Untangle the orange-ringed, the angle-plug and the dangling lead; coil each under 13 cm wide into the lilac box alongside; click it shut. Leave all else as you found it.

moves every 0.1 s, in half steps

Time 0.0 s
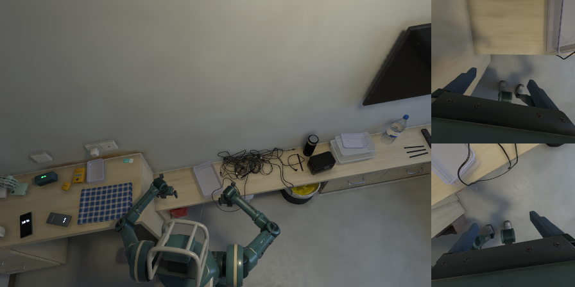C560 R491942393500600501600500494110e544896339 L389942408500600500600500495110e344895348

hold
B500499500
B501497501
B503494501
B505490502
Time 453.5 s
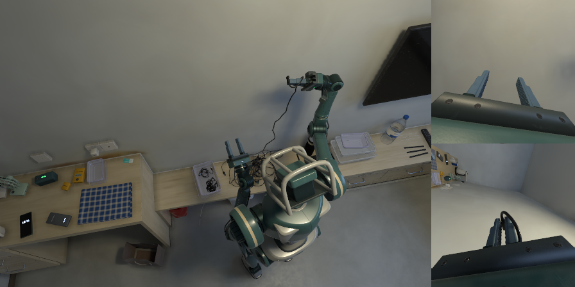C560 R560740461403478489525412460009e609826453 L498809432472460587574548547059e497887336

R460500494 B494483497
R458500494 B494482497
R458498494 B494482497
R458500494500498500500 B494482497
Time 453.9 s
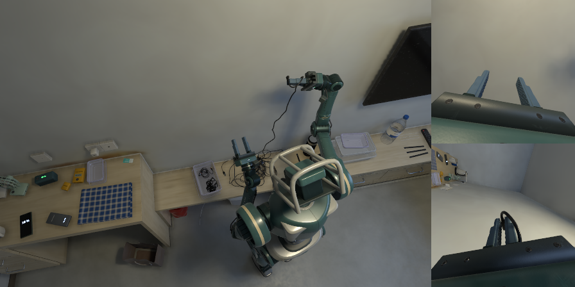C560 R560740461403478489525411461009e613826454 L506809434472460587575548546059e504887338

R461500493 B494483497
R459500492 B494483497
R460500494 B494483497
R458500494 B494483497
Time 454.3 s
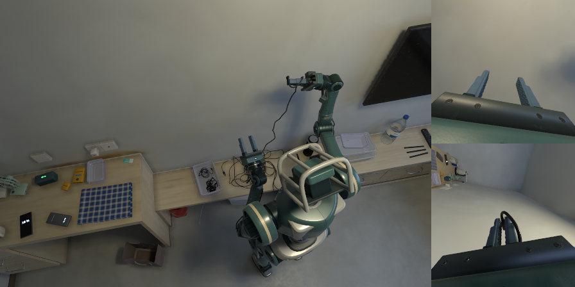C560 R560740461403478489525411461009e618827454 L515809435473460587575548545059e512887340

R460500494500498500500 B494483497
R461498493 B494483497
R458498494 B494482497
R460500494 B494483497
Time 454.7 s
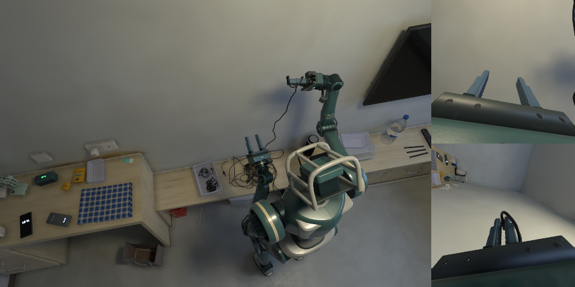C560 R560740461403478489525411461009e621826455 L522809437474460588575548545059e519887341

R462502495500498500500 B494483497
R460502494 B494484497
R461500493 B494484497
R463498493 B495484497
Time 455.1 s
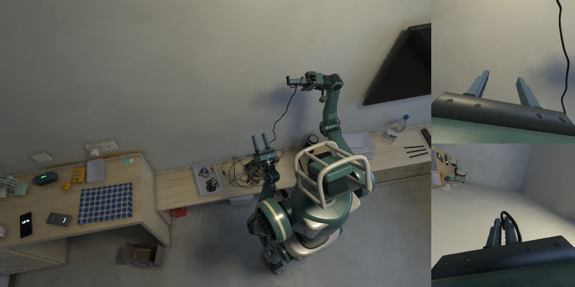C560 R560740461403478489525411461009e625826454 L531809438475460588576548544059e527887343

R463498493 B495484497
R462500495502498500500 B495484497
R466500496 B494485497
R465500493 B494485497
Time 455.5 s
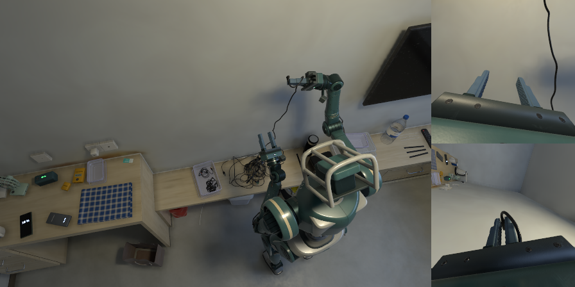C560 R560740461403478488525412460009e629825454 L539809440476460588576548543059e534887344

R465500493 B495485498
R466500494 B495485498
R466502496498498500500 B495486498
R468500496 B495487497
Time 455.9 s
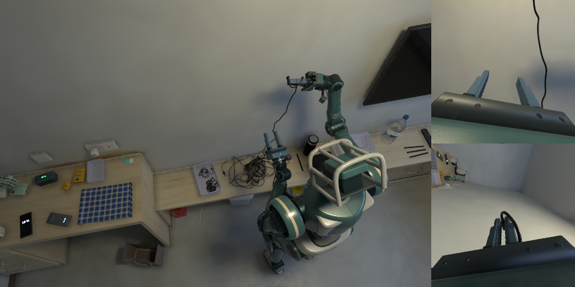C560 R560740461403478489525412461009e632824454 L546809441476460588576548543059e540887345

R468498494 B496487497
R470500495 B496487498
R472500497 B496487498
R472500495502498500500 B496488498
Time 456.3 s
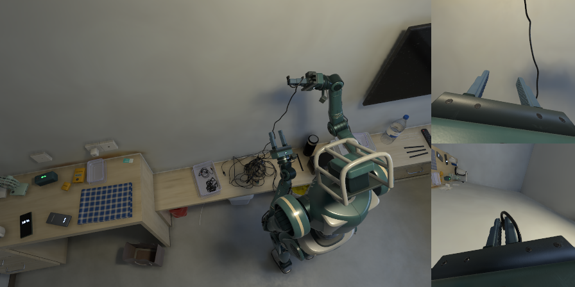C560 R561740461403478489525411461009e635823454 L552809442477460589577548542059e546887346

R473500493 B496489498
R474500496 B496489498
R474500496 B496489498
R478500497 B496490498
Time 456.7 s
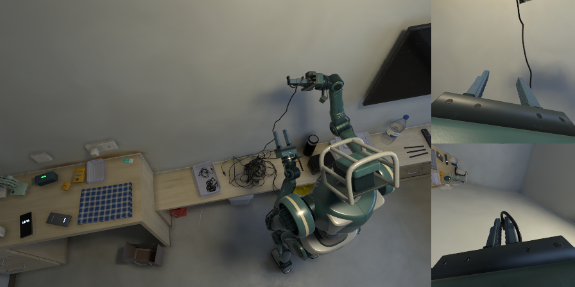C560 R561740461403478489525412460009e638823453 L558809443477460589577548542059e551887347

R478500497 B497490498
R478500497 B497491498
R478500497 B497491499
R482500498500498500500 B497492499
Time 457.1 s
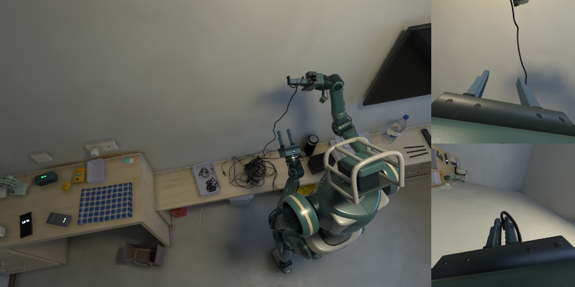C560 R561740461403478489525412460009e640822453 L562809443478460589577548541059e555887348

R483498496 B497492499
R484500498 B498493498
R484500498 B498494499
R486500499 B498494499
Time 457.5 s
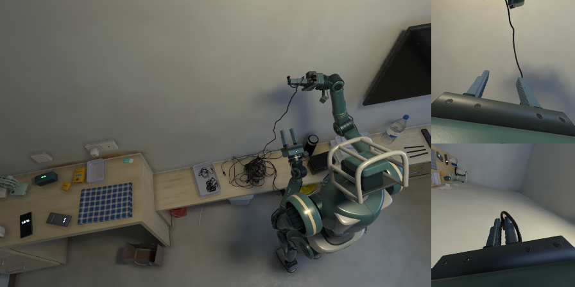C560 R561740461403478489525412460009e641821452 L566809444478460589577548541059e558887349

R486500497 B498495499
R490498498 B498495499
R492500500 B499496499
R490500498 B499496499
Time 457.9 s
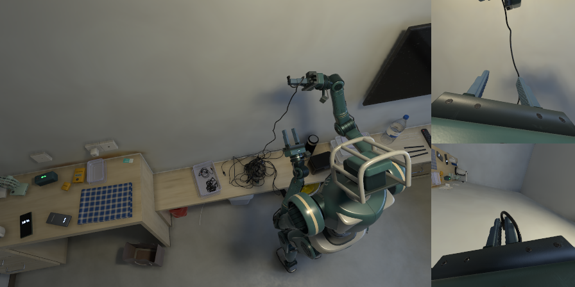C560 R561740461403478489525412460009e642820452 L568809444478460589577548541059e560887349

R492500498
R494500499 B499498500
R496500499
B499498500
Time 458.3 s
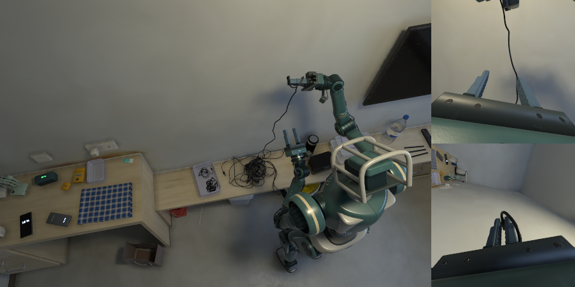C560 R561740461403478489525412460009e643820452 L569809444478460589577548541059e561887349

R500500500
hold
hold
hold
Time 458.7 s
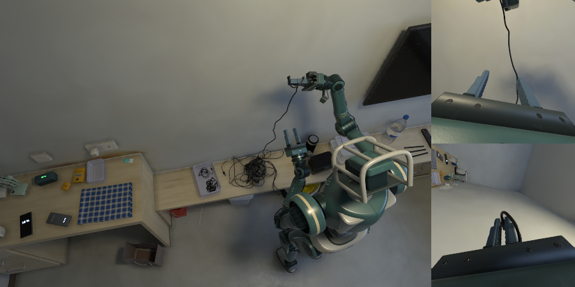C560 R561740461403478489525412460009e643820452 L570809444478460589577548541059e561887349

hold
hold
L497492536
L496484575
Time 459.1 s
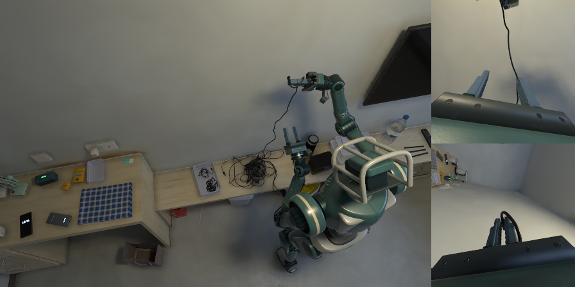C560 R561740460403478489525412460009e643820452 L570808447478460589578548541059e561886351

L495478596
L495480596500502498500
L494480591
L494480593
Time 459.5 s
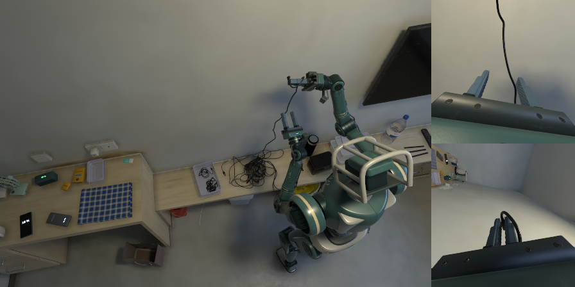C560 R561740461403478489525412460009e643820452 L568804466479459589578547541059e562880368

L496480594
R502502499498498501500 L494482585500500498466e501462562
R512508493488492507500 L486486550e487474536
R521516489478486515500 L475490508e473490508
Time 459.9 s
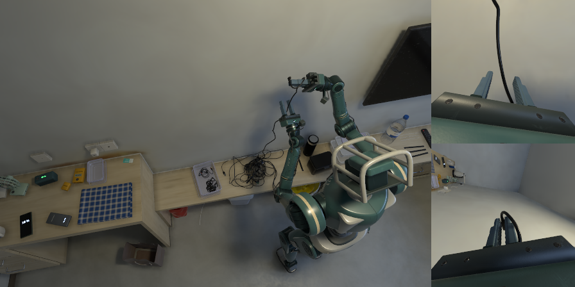C560 R563741460404474487529411466009e643822451 L566800483478459589579547541040e563873380

R528520484473482520500 L467494476500502500500e463506485
R528520484471480520500 L463496458
R528520484471480520500 L462500452
R528520486473480520500 L460500451
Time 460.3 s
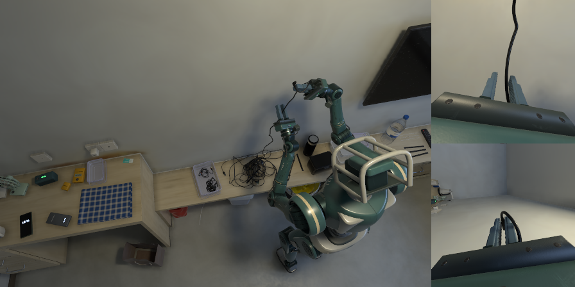C560 R569746457412457482545411490009e642836447 L558799474479459589579547540025e554875376

R530520487473482520500 L460500451
R530520487471482520500 L460498451
R530520487471480520500 L462498452
R529522489471480520500 L464498454
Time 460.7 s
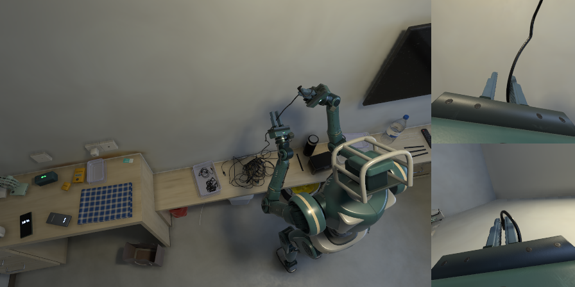C560 R575750454422441481557419515009e639849439 L550799464479459589579547540026e545877368

R529520489473482518500 L478498472
R529520491473482518500 L492500490
R520512495483488512500
hold
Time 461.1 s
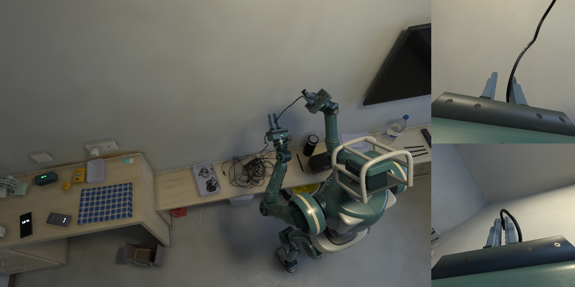C560 R580754453430430483563429533009e637858430 L548799462479459589579547540026e542877365

hold
hold
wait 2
R500506500e499506498 L500504500e496504501
R500518500e499518498 L500516500e496514501
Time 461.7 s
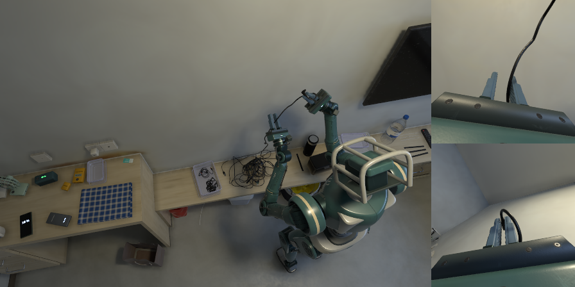C560 R580754453430431483562429533009e637858430 L548800462479459589579547540026e542877365

R500530500e498530500 L500530500e498528501
R500540500e500540500 L500540500e500540500
R500548500e501548496 L500548500e503546497
R500554500e501552494 L500554500e506550491
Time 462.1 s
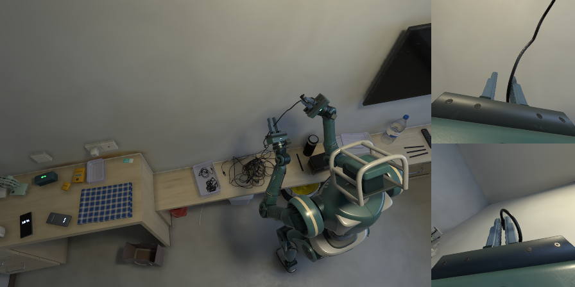C560 R580764453430431483562429533009e637866430 L548809462479459589579547540026e542885365

R500550498e501548496 L500552500e503548495
R500544500e500544500 L500544500e500544500
R500542500e500542500 L500540500e498542501
R500544500e500544500 L500542500e500542500
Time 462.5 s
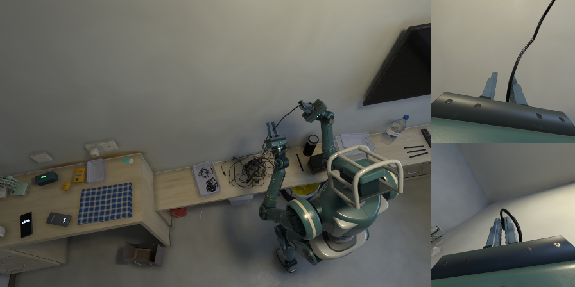C560 R580773453430431483562429533009e637876429 L548818462479459589579546540025e543895364

R500540500e500542500 L500542500e498542500
R500540500e500542500 L500542500e500542500
R500542500e500542500 L500542500e500542500
R500544500e500544500 L500544500e500544500
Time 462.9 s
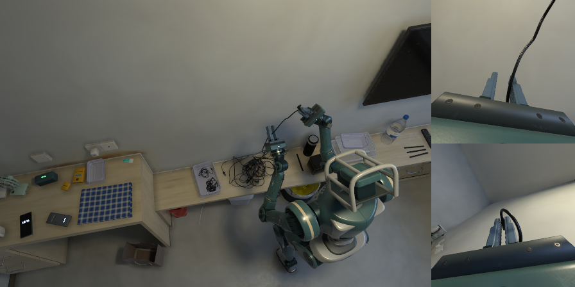C560 R580782453430431483562429533009e637885429 L548827462479459589579547540025e543904364

R500542500e500542502 L500542500e498542501
R500542500e500542500 L500542500e500542500
R500540500e500540502 L500540500e500542502
R500542500e500544500 L500544500e500544500
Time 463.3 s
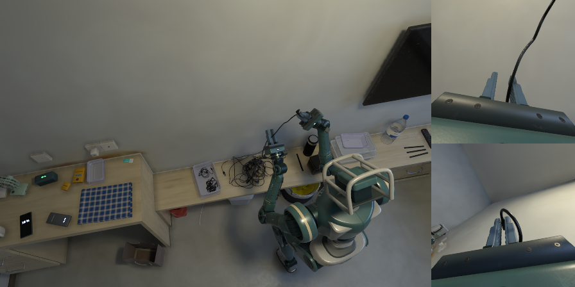C560 R580791453430431483562429533009e637894429 L548836462479459589579547540025e543912364

R500542500e500544500 L500544500e500544500
R500540500e500542502 L500540500e498542501
R500530500e498534508 L500528500e493536511
R500516500e499520506 L500516498e494522509
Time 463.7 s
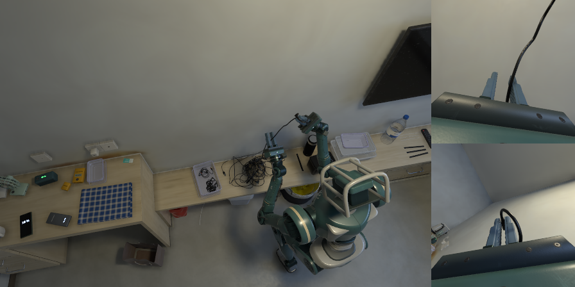C560 R580798453430431483562429533009e637902430 L548844462479459589579546540025e542921365

Le497508503
R500500498
hold
hold
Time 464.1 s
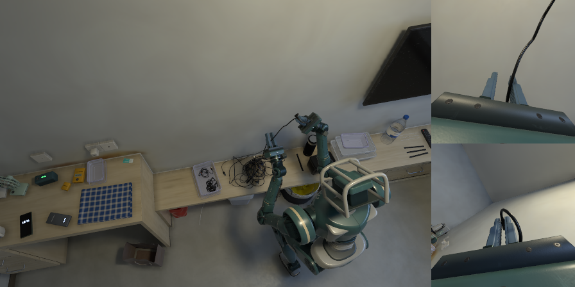C560 R580798453430431483562429533009e636903430 L548844461479459589579547540025e542922365

hold
hold
R482514566492530492500 L492502498499488504500
R466530632481558483500 L487502495496476507500
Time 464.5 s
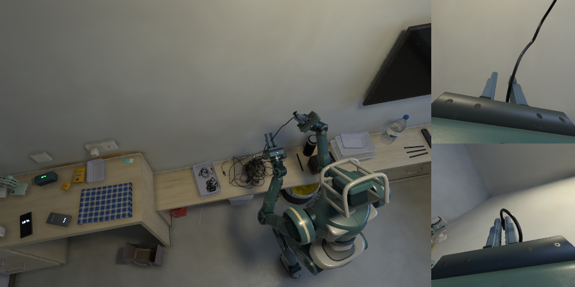C560 R577800461426433495564428527009e637903431 L547844461475459588576548544025e543922365

R466556658480568473500e521496517 L487500493495468511500
R470578651482566463500e511500507 L490498491494468515500
R476604634485560453500e506504499 L492498492491470519500
R482626617485552443500e507508498 L492498492490472522500
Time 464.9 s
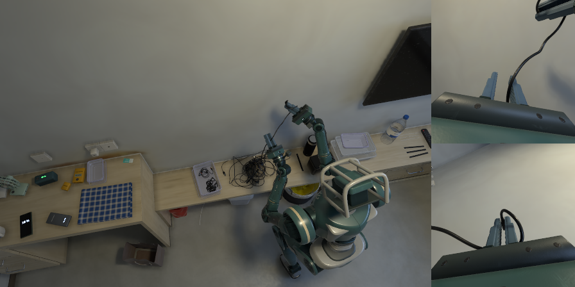C560 R571818490418457537549414510009e640902433 L545843460460460583558559556026e549923368

R488648594485542433500e518512500 L494496492488474524500
R496658567486530429500e530514505 L497496495488478524500
R504666536489516425500e541516510 L499496498488482524500
R510670511488504423500e549516512 L500498498488488524500
